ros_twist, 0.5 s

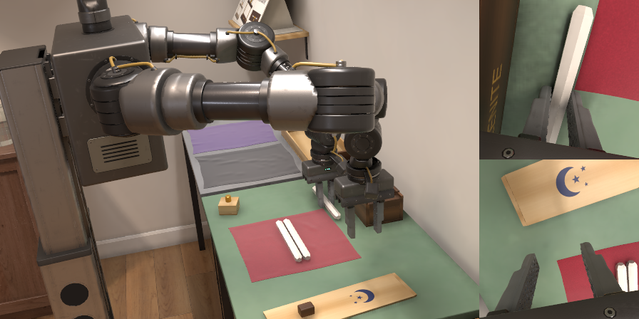R 502 -304 120, 0 0 -100, -100 6 0, 47. L 552 20 15, 0 0 -100, -100 4 0, 19. Base. Camera 41 -1227 749, 20 89 -40, 96 -27 -10

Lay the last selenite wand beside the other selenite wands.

right_twist: {linear: {x: 0.000, y: 0.000, z: 0.000}, angular: {x: 0.00, y: 0.00, z: 0.00}}
right_gripper: {position: 0.047}
left_twist: {linear: {x: 0.000, y: 0.000, z: 0.060}, angular: {x: 0.00, y: 0.00, z: 0.00}}
left_gripper: {position: 0.014}
cmd_vel: {linear: {x: 0.000, y: 0.000}, angular: {z: 0.000}}
